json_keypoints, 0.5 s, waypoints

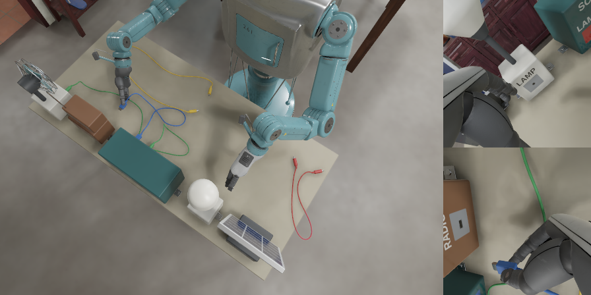R 614 -298 818, 72 68 -17, -3 -21 -98, 0, tips 17 36 124, 16 57 125, 6 45 63. L 601 218 871, 0 0 -100, -100 0 0, 96, tips 15 12 123, 21 -106 124, 4 -106 125. Base. Camera 859 312 1841, -29 -18 -94, -57 82 1
{"right": {"points": [527.8, -379.3, 837.7, 613.9, -295.8, 827.4, 613.4, -300.0, 807.9], "thumb": [16.8, 36.2, 124.1], "index": [16.3, 56.9, 125.0], "middle": [6.4, 45.5, 63.2]}, "left": {"points": [600.8, 217.7, 991.2, 542.7, 217.6, 871.2, 658.7, 217.7, 871.2], "thumb": [15.2, 12.0, 123.1], "index": [21.2, -105.7, 124.2], "middle": [4.1, -106.2, 125.3]}, "base": [0.0, 0.0, 0.000]}

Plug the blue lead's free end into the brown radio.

{"right": {"points": [565.7, -423.1, 809.7, 659.5, -347.7, 813.0, 658.1, -347.7, 793.0], "thumb": [18.0, 46.8, 120.5], "index": [18.0, 45.3, 120.5], "middle": [6.3, 45.5, 63.1]}, "left": {"points": [600.8, 217.7, 991.1, 542.7, 217.6, 871.2, 658.7, 217.7, 871.1]}}
